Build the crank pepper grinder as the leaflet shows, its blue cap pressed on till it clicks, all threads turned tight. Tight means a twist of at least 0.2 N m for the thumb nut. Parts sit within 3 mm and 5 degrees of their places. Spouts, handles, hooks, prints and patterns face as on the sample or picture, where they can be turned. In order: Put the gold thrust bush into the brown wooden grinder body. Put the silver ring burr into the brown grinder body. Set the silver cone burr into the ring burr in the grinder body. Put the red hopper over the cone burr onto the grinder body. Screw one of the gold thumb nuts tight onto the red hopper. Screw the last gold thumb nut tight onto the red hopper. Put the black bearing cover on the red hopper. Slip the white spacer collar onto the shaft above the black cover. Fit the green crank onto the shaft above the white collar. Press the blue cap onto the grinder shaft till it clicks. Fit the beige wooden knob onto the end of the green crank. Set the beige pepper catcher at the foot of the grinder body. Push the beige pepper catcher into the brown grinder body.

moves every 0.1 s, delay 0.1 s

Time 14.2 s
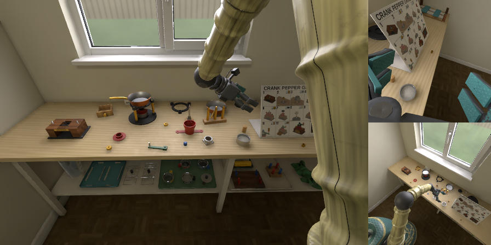C536 R568586411585551512512503401112e533473319

hold
R500498500
R500493500e500493500
R499486500e500485501
R499479499e500479500
R499475499e500477498
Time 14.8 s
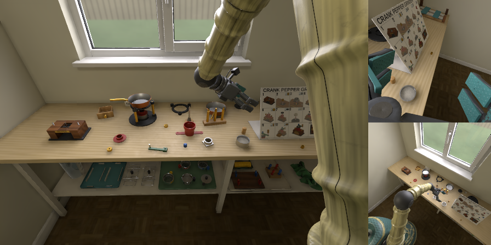C536 R568586411585551512512503401112e533474319

R500473500e500477497
R500476500e500478499
R500478500e500478500
R500479500e500478500
R500479500e500479500
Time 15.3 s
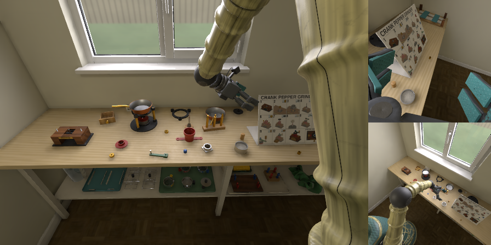C536 R568584411585551512512503401112e533474318

R500479499e500479500
R499478499e500479500
R499479500e500479500
R500480500e500480501
R500481500e500480501
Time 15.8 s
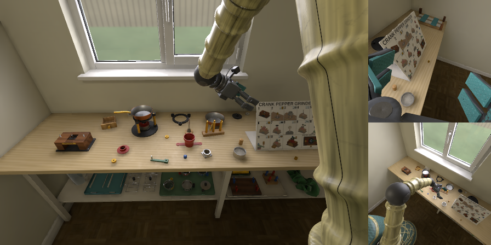C536 R568584411585551512512503401112e533474318

R500485500e499482503
R500491500e499488503
hold
hold
hold
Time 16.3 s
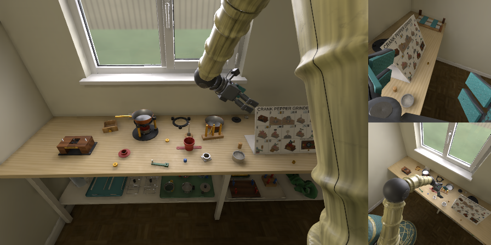C536 R568586411585551512512503401112e533473319

hold
R499499499
B500500495
B500500481
B500500463
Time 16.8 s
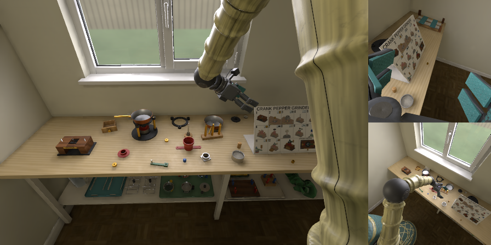C536 R568586411585551512512503401112e533473319

R504500499 B500500449
B500500442
R502499499 B500500443
R499499499 B500500452
B500500468
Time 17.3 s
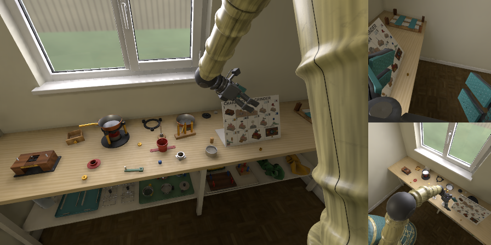C536 R568586411585551512512503401112e531473319

R497499500 B500500486
R496499501
hold
hold
hold
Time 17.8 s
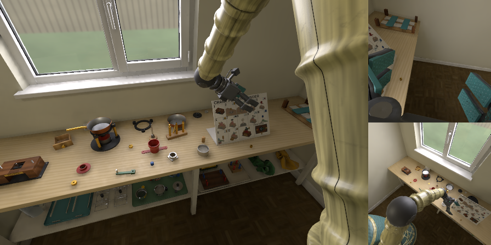C536 R568586411585551512512503401112e533473318

hold
hold
hold
hold
hold
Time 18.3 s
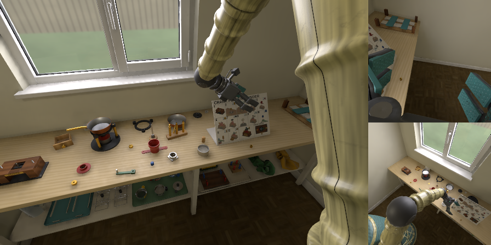C536 R568586411585551512512503401112e533473319

hold
R499502500500500501500
R499505500501501503500
R499510500502502505500
R498516500502504508500
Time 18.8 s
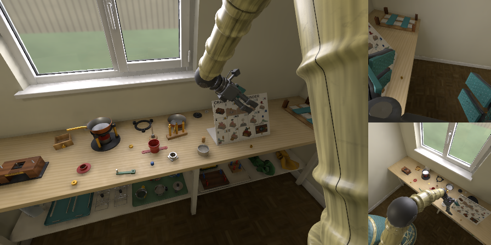C536 R568588411584554511511504401112e534473319

R496522501503505510500e510504507
R495526502505506513500e512504508
R493529501505507515500e517505509
R491532501506509518500e522506511
R489536502507512520500e525508513
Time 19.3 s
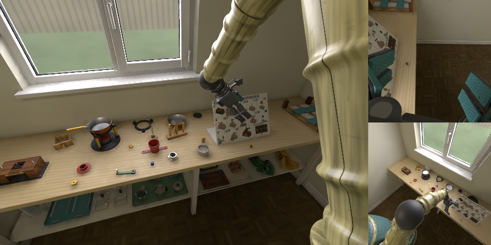C536 R565601412571570507497513401112e540475323

R486538504508514522500e527509514
R483539505508516523500e530511514
R481537507509518525500e533513514
R480536509509521526500e536514514
R479534512510524527500e538516514
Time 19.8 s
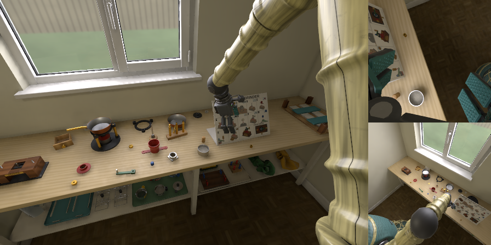C536 R556622415538592504461520410112e554481331

R479532516510527528500e540518514
R479527520510530528500e542520513
R481523523509533529500e544522512
R484519526508536529500
R488515530508539529500
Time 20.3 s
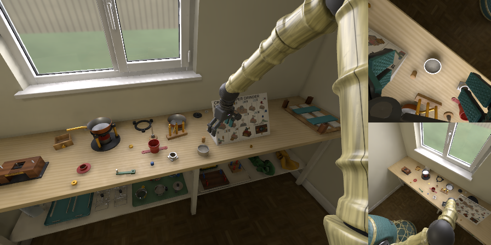C536 R545637425492599513414500449112e573491338

R491510533507541529500
R496506535505544530500
R501502536503546531500
R507500535501548532500
R514498534499549532500
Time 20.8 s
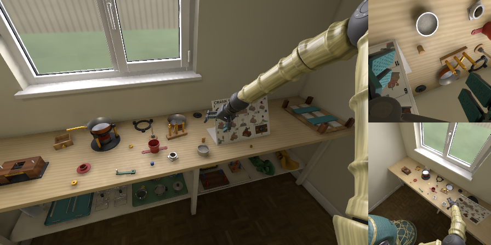C536 R543642443464584541415452523112e595506343

R521498532497550532500
R527498528496549532500
R533500523495548531500
R539504517494547530500
R543507511494546528500
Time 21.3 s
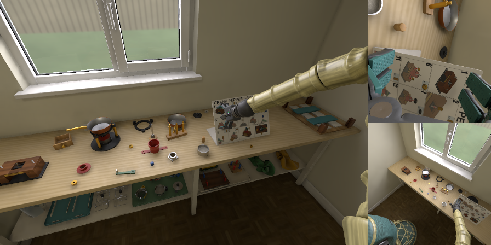C536 R557642459471568567501430571112e614520342

R545510506493544526500e535530490
R545513501493541525500e532528489
R544515496493539523500e528525489
R541516491492537521500e525523489
R537516487492534519500e522520489
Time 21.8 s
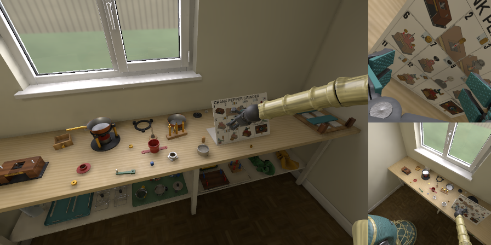C536 R581649460495570572579459545112e631534337

R534517485492531517500e519518490
R530516484493529514500e516515491
R526515484494526512500e514514492
R521513484494522511500e512511492
R517511485494518509500e511510492
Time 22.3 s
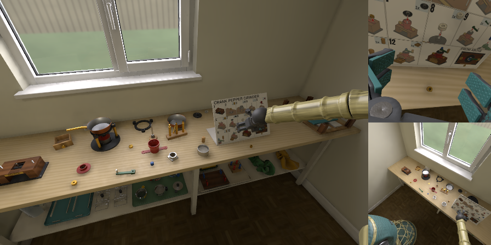C536 R598658451510579560599489498112e641544331

R513508487495515507500
R510507489496512505500
R506504493498508504500
R503502496499504502500
R501500498499502501500
